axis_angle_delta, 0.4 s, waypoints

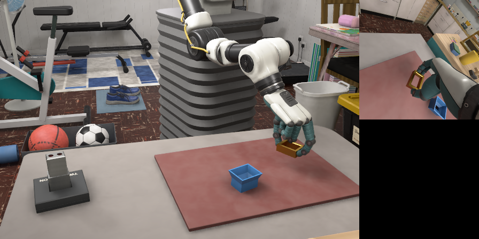R 609 -177 75, 0 0 -100, 97 24 0, 46, tips 15 16 124, 23 77 125, 6 77 125, -10 41 58, -21 41 53. Base. Camera 1145 -783 487, -80 45 -41, 49 87 0

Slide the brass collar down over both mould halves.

position: -3.6 -9.8 1.5; rotation: -0.01 0.01 -1.00 21.4; gripper: 3.1; thumb: 0.2 3.0 -0.7; index: -0.1 -1.5 -0.3; middle: -0.1 -1.5 -0.4; ring: 0.0 0.1 -0.2; little: 0.0 0.1 -0.2
base: 0.0 0.0 0.0
